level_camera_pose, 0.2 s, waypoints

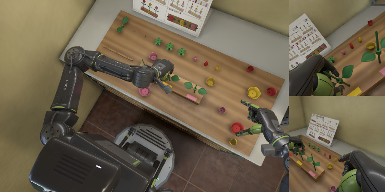R 246 740 76, -50 84 18, 21 -8 97, 72, tips 15 -12 123, 16 105 124, 6 44 74, -10 40 66, -22 39 60. L -8 884 290, 11 99 -5, -59 2 -81, 12, tips 15 -28 124, 15 -66 125, 7 -43 70, -10 -41 63, -22 -40 56. Base. Camera 1017, -13 97 22, 99 14 0
R562685269450584518521492597072t500500500i500500500m500500500r500500500l500500500 L498721323511599495441502419012t500500500i500500500m500500500r500500500l500500500 B500500500

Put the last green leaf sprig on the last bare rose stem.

Rr500499500l501500500 Lt500501500m500500503r500499502l501500503
